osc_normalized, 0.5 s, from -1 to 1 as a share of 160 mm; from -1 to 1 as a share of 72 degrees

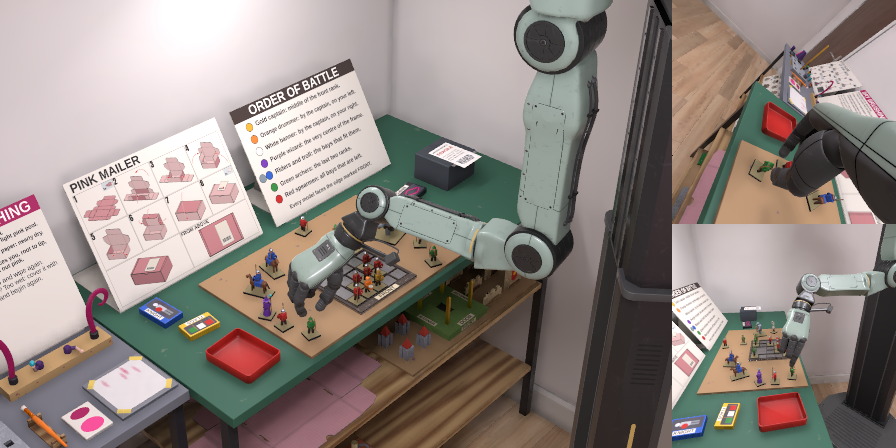R 499 -108 84, 17 -13 -98, 82 56 7, 9, tips 19 36 148, 21 76 150, 8 52 89, -13 49 79. Base. Camera 287 1518 1370, 8 -83 -55, -100 -9 -1

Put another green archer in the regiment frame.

[0.005, 0.002, -0.049, 0.000, 0.000, -0.004, 0.85, 0.000, 0.000, 0.000, 0.000, 0.000, 0.000, 0.000, 0.000, 0.000, 0.000, 0.000, 0.000, 0.000, 0.000, 0.000]
